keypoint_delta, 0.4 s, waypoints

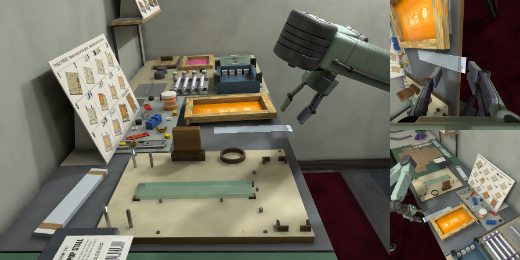R 276 400 952, -58 82 4, 82 58 -5, 56. Base. Camera 454, -3 42 91, 100 7 0

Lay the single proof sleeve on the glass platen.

R490536500500500501500500501 B500500500
